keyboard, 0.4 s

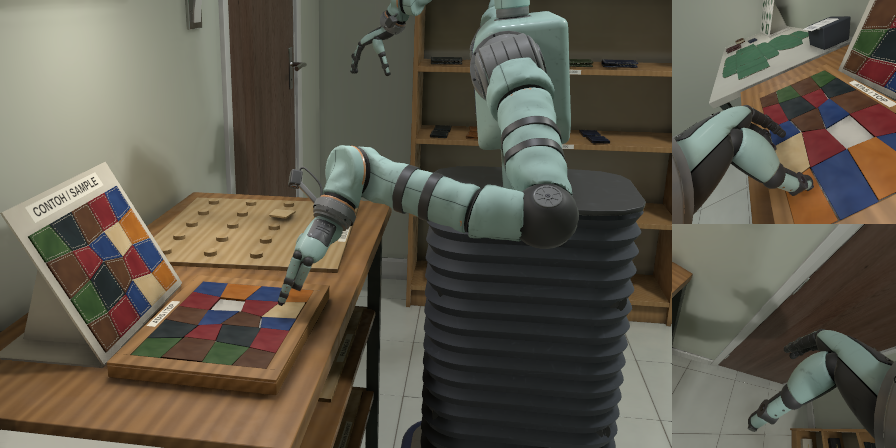R 86 211 1930, 0 100 0, -81 0 58, 81, tips 13 -10 103, 18 89 104, 3 90 105. L -71 431 1046, -43 90 10, 13 -5 99, 40, tips 13 -3 105, 13 -75 106, 6 -37 62. Base. Camera 486, 0 30 95, 100 0 0

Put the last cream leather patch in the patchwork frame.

L> a9 r19 w88 k1 e19 l1 thumb 0 1 0 index 0 -2 0
